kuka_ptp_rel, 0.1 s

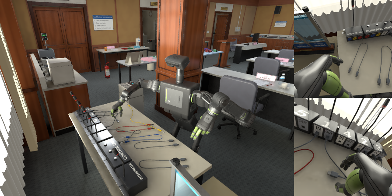R joints 115 118 -125 131 -130 57 -124, 323 -451 852, 8 15 -98, 87 -49 0, 44, tips 15 17 124, 23 76 125, 6 76 126, -10 41 66, -21 39 59. L joints 72 77 -37 106 -78 101 -137, 378 343 1079, -33 -36 -87, -93 -1 36, 96, tips 15 12 123, 23 -106 124, 6 -106 125, -10 -40 66, -21 -39 60. Torso joints 365. Base. Camera 1192 655 1642, -69 -60 -40, -65 76 0

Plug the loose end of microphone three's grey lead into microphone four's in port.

R: PTP_REL {A1 0.25, A2 -0.56, A3 -1.22, A4 -0.31, A5 -1.24, A6 -0.38, A7 1.46}
R: GRIP(41.8)
R: SET_thumb({thumb_x 0.0, thumb_y 2.5, thumb_z 0.0})
R: SET_index({index_x 0.0, index_y -2.4, index_z 0.0})
R: SET_middle({middle_x 0.0, middle_y -3.8, middle_z 0.8})
